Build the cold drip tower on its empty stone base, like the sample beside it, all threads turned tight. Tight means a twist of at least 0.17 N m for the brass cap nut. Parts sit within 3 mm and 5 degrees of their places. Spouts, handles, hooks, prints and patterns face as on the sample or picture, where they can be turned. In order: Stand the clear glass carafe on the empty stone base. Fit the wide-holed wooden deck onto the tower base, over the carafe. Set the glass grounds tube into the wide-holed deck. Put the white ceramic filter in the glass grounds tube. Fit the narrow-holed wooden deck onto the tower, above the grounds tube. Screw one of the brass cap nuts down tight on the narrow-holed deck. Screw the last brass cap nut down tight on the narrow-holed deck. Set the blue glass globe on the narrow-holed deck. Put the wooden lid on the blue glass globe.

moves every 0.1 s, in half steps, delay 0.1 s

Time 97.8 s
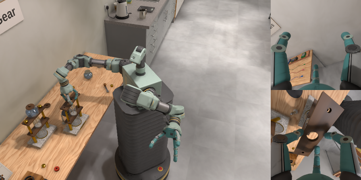C541 R375799571513599495593486466061t500454646i526521645m471521645e387758640 L535734417471507405404500530142t500582647i571459647m429459647e493695472

R503512503
R501516502
R501520502
R502520501e498526491
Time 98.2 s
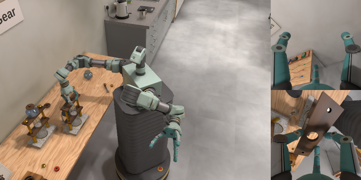C541 R375802571513599495593486466061t500454646i526521645m472521645e387760640 L535734417471507405404500530142t500582647i571459647m429459647e493695472

R504516501m499491499
R502512501
R501506502500500500500
hold
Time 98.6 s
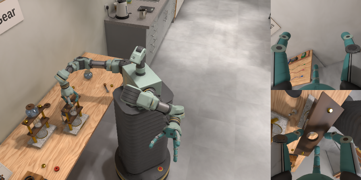C541 R375805571513599495593486466061t500454646i526521645m471521645e387763640 L535734417471507405404500530142t500582647i571459647m429459647e493695472

hold
Rt500508499i498495499m500496500
Rt500501500i501500500m501500500
Rt500498500i502501500m499501500
Rt500497500i503501500m497501500
Rt500496500i504502500m496502500
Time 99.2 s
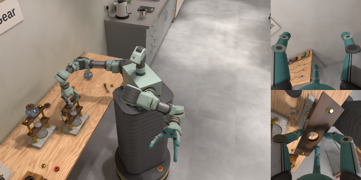C541 R375805571513599495593486466062t500453646i527522645m472522645e387763640 L535734416471507405404500530142t500582647i571459647m429459647e493695472

Rt500493500i512505501m488505501
Rt500492500i516506501m485505501
Rt500496500i514504501
Rt500500501i509502501m493501501
